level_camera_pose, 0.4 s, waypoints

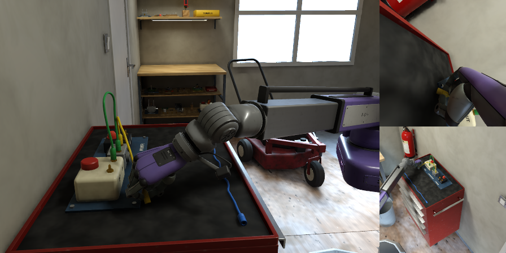R -103 355 597, -39 87 31, -80 -15 -59, 0, tips 18 36 103, 19 57 103, 7 35 83, -8 30 76, -18 31 67. Camera 363, 0 31 95, 100 1 0
R474589399461587531420485441000t500500500i500500500m500500500r500500500l500500500

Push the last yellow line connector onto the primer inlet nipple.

R474586400460587530422485440000t501512494i503487492m500498494r500498494l502498494
